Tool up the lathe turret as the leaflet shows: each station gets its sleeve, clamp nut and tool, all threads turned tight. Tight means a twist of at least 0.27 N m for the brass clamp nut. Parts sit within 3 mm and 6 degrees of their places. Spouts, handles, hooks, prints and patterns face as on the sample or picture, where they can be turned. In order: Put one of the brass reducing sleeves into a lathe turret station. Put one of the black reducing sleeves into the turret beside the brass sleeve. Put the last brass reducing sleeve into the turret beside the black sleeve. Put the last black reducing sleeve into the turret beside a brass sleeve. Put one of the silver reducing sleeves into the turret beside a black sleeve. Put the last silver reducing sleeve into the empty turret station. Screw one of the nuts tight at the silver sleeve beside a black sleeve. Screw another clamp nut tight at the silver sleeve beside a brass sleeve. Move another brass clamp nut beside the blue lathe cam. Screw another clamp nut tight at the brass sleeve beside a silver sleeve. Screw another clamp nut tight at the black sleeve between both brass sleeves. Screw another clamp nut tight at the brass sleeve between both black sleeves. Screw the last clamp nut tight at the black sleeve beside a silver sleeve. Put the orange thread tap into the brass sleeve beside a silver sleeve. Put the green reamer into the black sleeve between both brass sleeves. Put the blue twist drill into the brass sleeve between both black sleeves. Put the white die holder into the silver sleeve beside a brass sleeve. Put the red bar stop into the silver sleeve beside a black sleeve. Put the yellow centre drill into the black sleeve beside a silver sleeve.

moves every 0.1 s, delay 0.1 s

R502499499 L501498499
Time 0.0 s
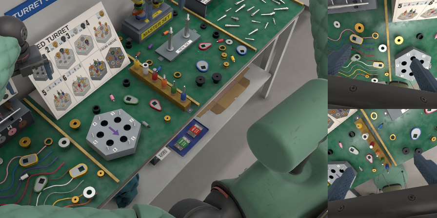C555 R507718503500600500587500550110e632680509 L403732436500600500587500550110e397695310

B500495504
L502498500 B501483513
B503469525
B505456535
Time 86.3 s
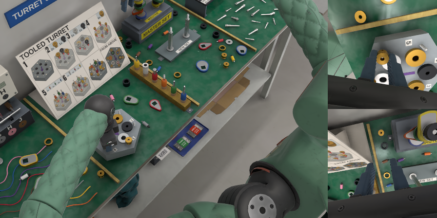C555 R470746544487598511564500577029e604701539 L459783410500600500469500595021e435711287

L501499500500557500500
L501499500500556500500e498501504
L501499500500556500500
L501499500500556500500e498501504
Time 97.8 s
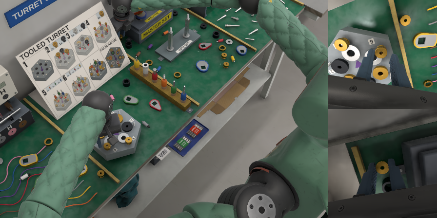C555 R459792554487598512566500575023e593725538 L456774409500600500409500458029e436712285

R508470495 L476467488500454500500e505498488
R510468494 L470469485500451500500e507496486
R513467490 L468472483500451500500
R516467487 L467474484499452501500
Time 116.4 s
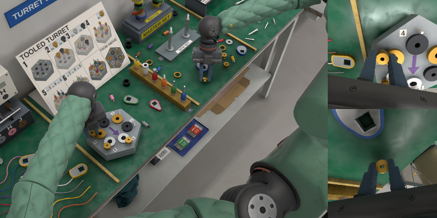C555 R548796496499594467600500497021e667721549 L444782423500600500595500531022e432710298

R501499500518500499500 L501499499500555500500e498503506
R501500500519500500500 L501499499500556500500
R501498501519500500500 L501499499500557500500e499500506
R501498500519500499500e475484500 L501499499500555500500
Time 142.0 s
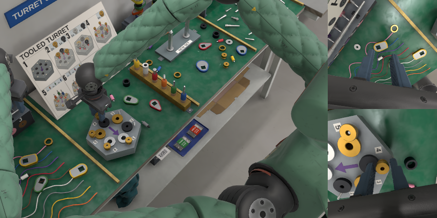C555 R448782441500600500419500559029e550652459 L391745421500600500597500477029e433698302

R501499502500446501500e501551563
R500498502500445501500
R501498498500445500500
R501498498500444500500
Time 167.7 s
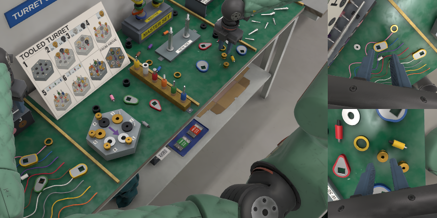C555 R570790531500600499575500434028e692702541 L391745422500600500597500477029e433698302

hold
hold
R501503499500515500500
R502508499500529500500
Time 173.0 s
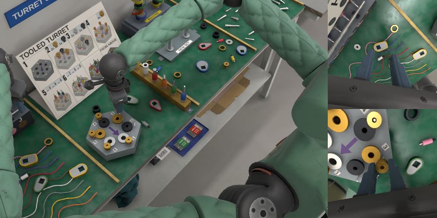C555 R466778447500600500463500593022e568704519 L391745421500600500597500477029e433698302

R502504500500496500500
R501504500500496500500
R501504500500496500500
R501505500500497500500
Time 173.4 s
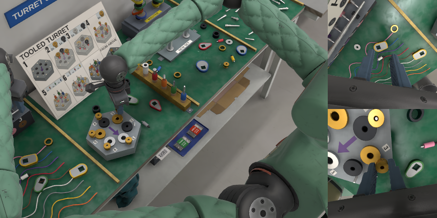C555 R466780447500600500457500591022e568705520 L391745422500600500597500477029e433698302

R501504499500497500500
hold
hold
hold
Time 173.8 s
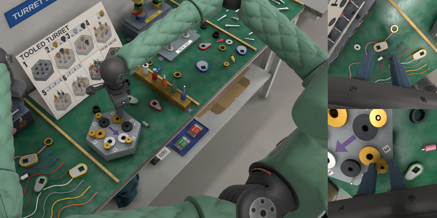C555 R466782447500600500454500589022e568707520 L391745422500600500597500477029e433698302

R501500499500523501500
R501500499500546501500e496497496
R501500499500555500500
R501500499500557500500e496493495
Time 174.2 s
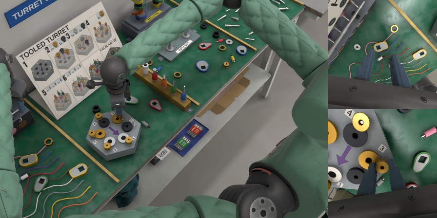C555 R466782447500600500494500600022e568705519 L391745422500600500597500477029e433698302

R501499499500557500500
R501499499500556500500
R501499500500557500500e496491494
R501499500500556500500
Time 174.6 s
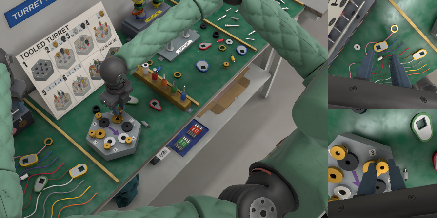C555 R466782447500600500571500571022e568700518 L391745422500600500597500477029e433698302

R501499500500556500500
R501499499500556500500e494491492
R501499499500556500500
R501499499500556500500e494489491
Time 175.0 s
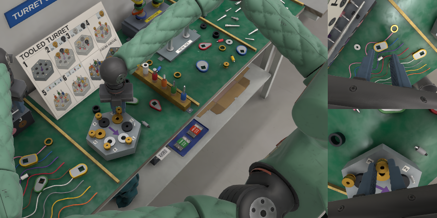C555 R466782447500600500600500496022e567694516 L391745422500600500597500477029e433698302

R501499500500556500500
R501499500500555500500e494489490
R501499500500555500500
R501499499500556500500e493486487
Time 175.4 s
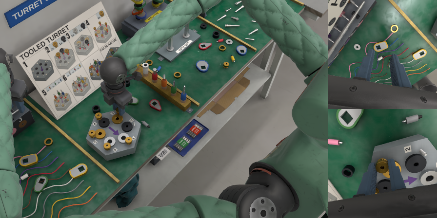C555 R466782447500600500564500423022e567687512 L391745422500600500597500477029e433698302

R501499499500557500500
R501499499500555500500
R501499499500556500500e493485485
R501499499500556500500
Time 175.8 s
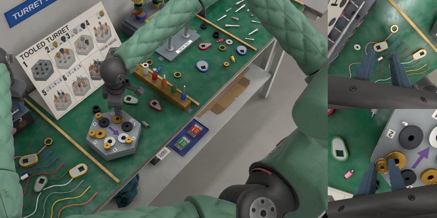C555 R466782447500600500486500401022e566678507 L391745422500600500597500477029e433698302

R501499499500556500500e492483481
R501499499500557500500
R501499499500555500500
R501499499499556500500e492482477
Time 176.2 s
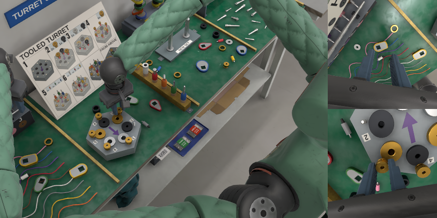C555 R466782447500600500412500453022e565665497 L391745422500600500597500477029e433698302

R501499499500556500500
R501499499500557500500
R501499499500555500500
R501499499500552500500
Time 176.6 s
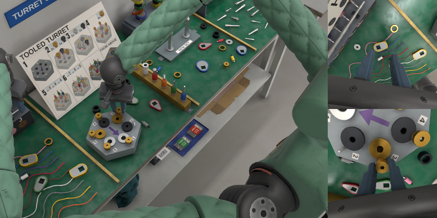C555 R466782447500600499406500533022e563654485 L391745422500600500597500477029e433698302

R501498499500533500500
hold
hold
hold
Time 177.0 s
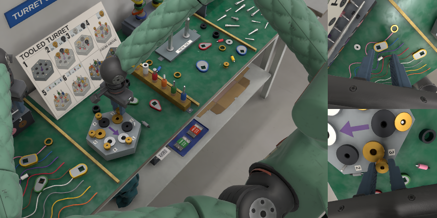C555 R466782447500600500420500559022e563650480 L391745422500600500597500477029e433698302

R501499499500500500510
R501499499500500500507
R501499499500499500500
hold
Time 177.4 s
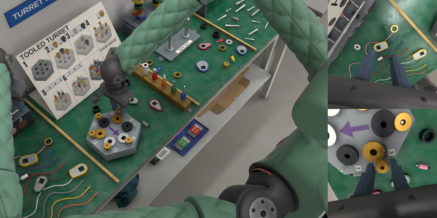C555 R466782447500600500420500560032e563650480 L391745422500600500597500477029e433698302

R501498500500496500500
R501498500500477500500
R501498500500456500500
R502498501500445500500
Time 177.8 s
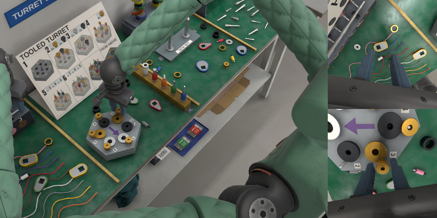C555 R466782447500600500408500539029e563652482 L391745421500600500597500477029e433698302

R502499501500444501500
R501499499500444501500
R501498499500443500500
R501498500500445500500
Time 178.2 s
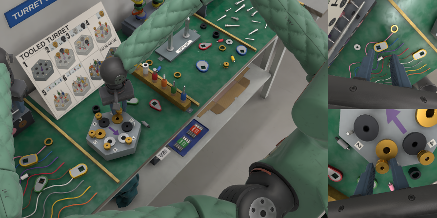C555 R466782447500600500409500459029e565663496 L391745422500600500597500477029e433698302

R501499500500444500500e497531519
R502499500500444500500
R501498499500444501500
R501499499500445501500e497529514
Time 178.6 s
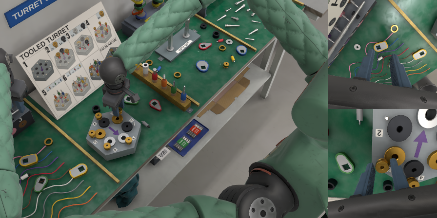C555 R466782447500600500469500405029e566674505 L391745422500600500597500477029e433698302

R502499500500444500500
R501499500500443500500e496527510
R501499500500445500500
R501498500500445500500
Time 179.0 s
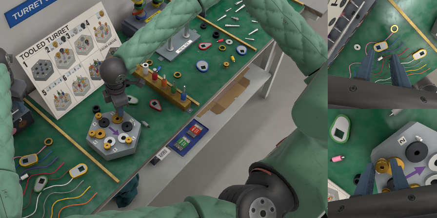C555 R466782447500600500550500414029e567683511 L391745422500600500597500477029e433698302

R501498500500445500500e497524508
R501499500500444500500
R502499499500444500500e496522505
R502499499499444500500
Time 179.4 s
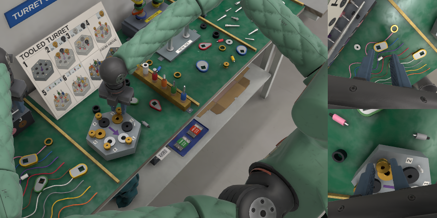C555 R466782447500600500599500489029e567693515 L391745422500600500597500477029e433698302

R501498500500444500500e496520504
R501499500500445501500
R501499500500444501500
R501499500500445500500e496519502
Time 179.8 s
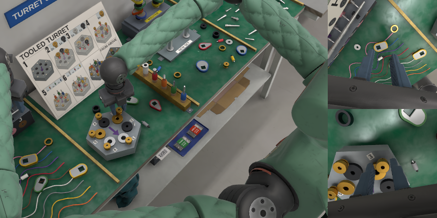C555 R466782447500600500575501566029e568700518 L391745422500600500597500477029e433698302

R501498500500445500500
R501498499500444500500e495515500
R502499500500444500500
R502498500500445500500
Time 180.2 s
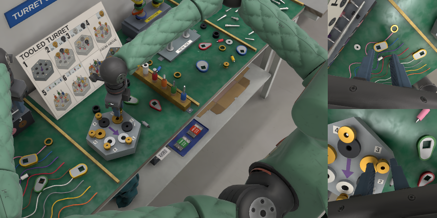C555 R466782447500600499511501599029e568704519 L391745422500600500597500477029e433698302

R501498500500449500500
R501499500500467501500
Re496505498
R501498499500498500500
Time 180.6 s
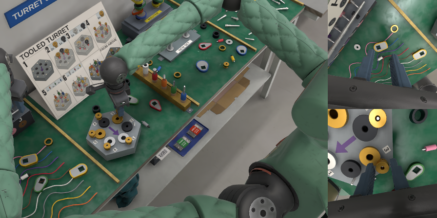C555 R466782447500600499454501589029e568709520 L391745422500600500597500477029e433698302

hold
hold
R501499501500500500471
hold
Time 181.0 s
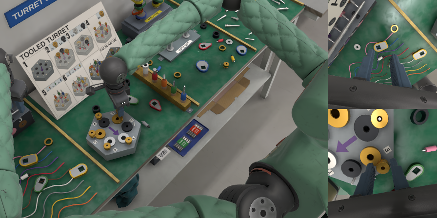C555 R466782447500600499453501588029e568708520 L391745422500600500597500477029e433698302

R502498500
hold
R502498500501504500500
R502498500501524500500
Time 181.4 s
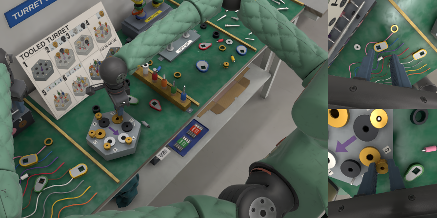C555 R466782447500600499454501589021e568708520 L391745422500600500597500477029e433698302

R502498500500544500500e496497496
R502498500500554500500
R502498499500555500500e495493494
R502498499500556500500
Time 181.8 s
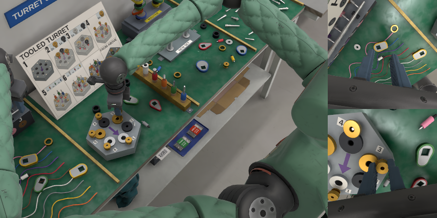C555 R466782447500600500515500599021e568705519 L391745422500600500597500477029e433698302

R502498499500558500500
R502498499500557500500e494492493
R502498499500556500500
R502498499500557500500e494490492
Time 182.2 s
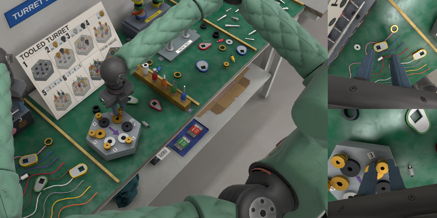C555 R466782447500600500584500555021e568700518 L391745422500600500597500477029e433698302

R501498499500556500500
R501498499500556500500e494489491
R501498499500557500500
R501498499500555500500
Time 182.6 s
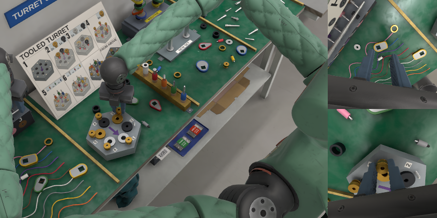C555 R466782447500600500597500475021e567693515 L391745422500600500597500477029e433698302

R501498499500556500500e494488490
R501498499500556500500
R501498499499557500500e493487488
R501498499499555500500
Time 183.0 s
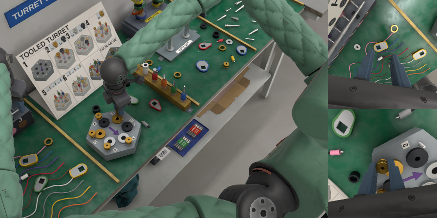C555 R466782447500600500547500412021e567686512 L391745422500600500597500477029e433698302

R501498499500557500500
R500498499500556500500e493485485
R500498499500556500500
R500498499500556500500
